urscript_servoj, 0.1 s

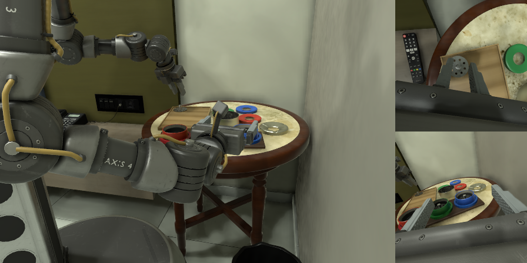R joints -18 4 2 89 -47 17 -10, 395 -105 270, 72 69 0, 69 -72 0, 110. L joints -6 31 -12 107 -18 -74 -107, 444 401 229, 41 27 -87, 54 -84 0, 30. Torso joints 664. Base. Camera 56 -697 532, 36 85 -38, 91 -40 -4
servoj([-0.3130, 0.0780, 0.0387, 1.5559, -0.8147, 0.2923, -0.1738]) # right
rq_move(0) # right
servoj([-0.0973, 0.5369, -0.2060, 1.8605, -0.3165, -1.2918, -1.8732]) # left
rq_move(186) # left
set_torso([0.664])
set_base([0.000, 0.000, 0.0000])

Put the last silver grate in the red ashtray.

servoj([-0.0871, 0.5630, -0.2647, 1.8264, -0.2670, -1.2575, -1.8630]) # left
set_base([0.000, 0.000, 0.0003])
